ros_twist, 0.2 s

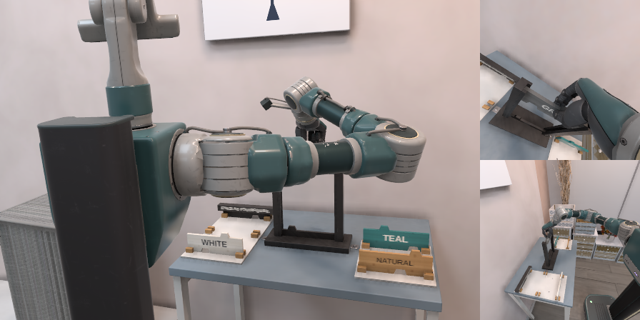R 577 -273 1070, 5 1 -100, 99 -15 5, 3, tips 15 36 124, 23 54 126, 6 54 125, -10 43 56, -22 42 51. Base. Camera -635 -345 1371, 95 21 -24, 20 -98 -6

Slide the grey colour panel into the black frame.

twist: {linear: {x: 0.001, y: 0.001, z: -0.193}, angular: {x: 0.00, y: 0.00, z: 0.00}}
gripper: {position: 0.000}
thumb: {thumb_x: 0.000, thumb_y: 0.000, thumb_z: 0.000}
index: {index_x: 0.000, index_y: 0.000, index_z: 0.000}
middle: {middle_x: 0.000, middle_y: 0.000, middle_z: 0.000}
ring: {ring_x: 0.000, ring_y: 0.000, ring_z: 0.000}
little: {little_x: 0.000, little_y: 0.000, little_z: 0.000}
cmd_vel: {linear: {x: 0.000, y: 0.000}, angular: {z: 0.00}}
